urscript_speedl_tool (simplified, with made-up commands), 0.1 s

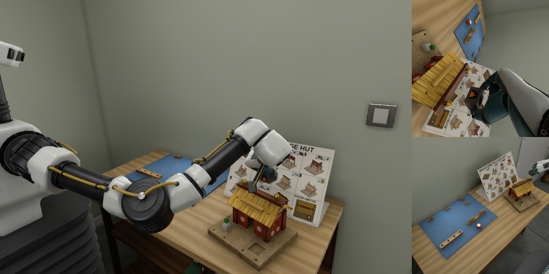R 179 395 741, 53 72 46, -65 0 76, 22, tips 15 21 124, 15 71 125, 7 45 62, -10 42 56, -22 42 51. Base. Camera 665, -2 33 94, 100 5 0

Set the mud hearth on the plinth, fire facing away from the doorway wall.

speedl(in_tool([0.029, -0.031, 0.011, 0.00, 0.00, 0.00]), a=5)
rq_move(236)
set_thumb([0.000, 0.000, 0.000])
set_index([0.000, 0.000, 0.000])
set_middle([0.000, 0.000, 0.000])
set_ring([0.000, 0.000, 0.000])
set_little([0.000, 0.000, 0.000])
set_base([0.000, 0.000, 0.00])
